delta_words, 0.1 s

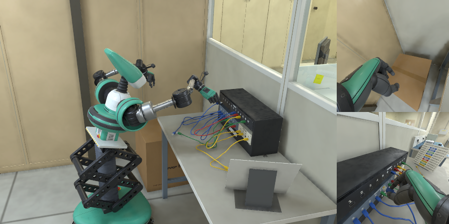R 328 797 1936, 53 83 16, 51 -15 -85, 1, tips 18 36 124, 16 59 125, 6 45 63, -10 43 55, -22 42 50. L -122 814 2322, 21 98 -8, -36 0 -93, 14, tips 15 -27 124, 15 -68 126, 6 -43 74, -10 -40 66, -21 -39 59. Base. Camera 1776, 0 41 91, 100 0 0

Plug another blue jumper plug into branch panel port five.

R right 18 near 32 tipnear 1 cw 6 close 1t503522491i504478490m500500500r500500500l500500500 L right 0 open 1t500500500i500500500m500500500r500500500l500500500 B500500500
